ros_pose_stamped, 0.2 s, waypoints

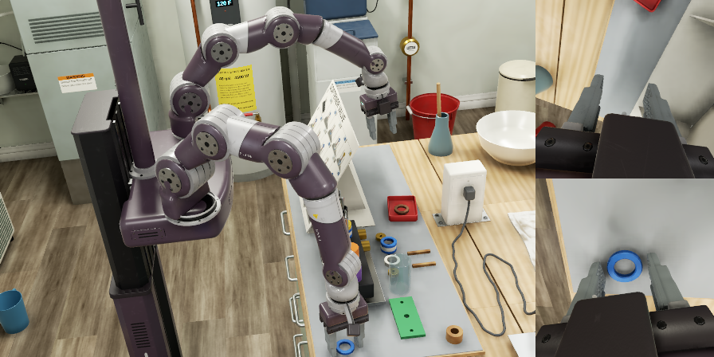R 368 -404 26, 1 0 -100, 97 25 1, 53. L 590 215 203, 12 0 -99, -98 -17 -12, 51. Base. Camera 221 -1419 1131, 1 84 -54, 99 -7 -9
right_pose: {position: {x: 0.3677, y: -0.4040, z: 0.0260}, orientation: {x: 0.611, y: 0.791, z: 0.001, w: 0.003}}
right_gripper: {position: 0.0533}
left_pose: {position: {x: 0.5899, y: 0.2153, z: 0.2027}, orientation: {x: -0.763, y: 0.644, z: -0.044, w: 0.040}}
left_gripper: {position: 0.0509}
base: {forward: 0.0000, left: 0.0000, turn_left: 0.000}

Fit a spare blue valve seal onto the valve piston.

right_gripper: {position: 0.0363}
left_pose: {position: {x: 0.5897, y: 0.2154, z: 0.2028}, orientation: {x: -0.763, y: 0.644, z: -0.044, w: 0.039}}
base: {forward: 0.0002, left: 0.0001, turn_left: 0.000}
